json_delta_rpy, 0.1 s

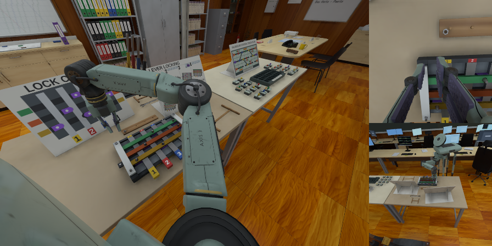R 441 501 115, -1 0 -100, 90 -44 0, 21. Base. Camera 230 37 514, 65 32 -68, 44 -90 0

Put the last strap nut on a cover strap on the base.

{"arm": {"position": {"x": 5.0, "y": 3.1, "z": -0.1}, "rotation": {"roll": 0.2, "pitch": -0.3, "yaw": 8.4}}}
